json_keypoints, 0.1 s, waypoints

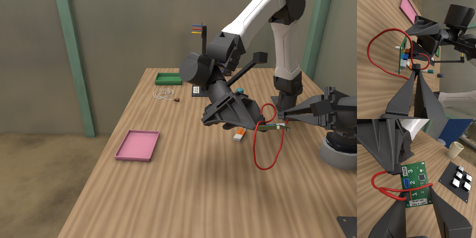R 251 104 158, -37 80 -48, 65 59 48, 49. L 193 102 184, 62 -62 -47, -4 -63 78, 7. Camera 379 618 455, 7 -87 -48, -100 -7 -2
{"right": {"points": [295.7, 8.7, 215.4, 228.7, 84.1, 141.7, 273.8, 124.7, 174.6]}, "left": {"points": [117.6, 177.1, 240.7, 192.0, 93.7, 194.8, 193.1, 110.8, 173.7]}}

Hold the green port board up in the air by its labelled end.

{"right": {"points": [296.6, 8.2, 214.8, 232.8, 86.1, 143.1, 271.4, 121.2, 171.4]}, "left": {"points": [117.0, 178.6, 238.3, 191.7, 97.8, 189.5, 192.6, 110.4, 174.0]}}
